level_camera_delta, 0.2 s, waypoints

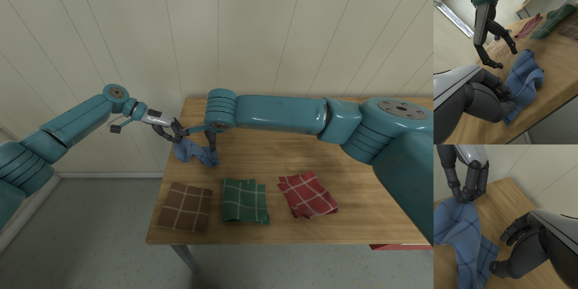R -17 372 383, 0 100 1, -11 -1 99, 42, tips 15 18 124, 21 74 125, 5 75 125. L -156 398 423, 27 96 1, -96 27 -4, 0, tips 17 -45 122, 24 -58 125, 5 -58 125. Base. Head 0 45. Camera 1225, 0 71 71, 100 0 0

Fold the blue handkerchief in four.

R498518499500499500499t500500500i500501500m500500500 L500500500t503471484i495522489m500512494 B500500500
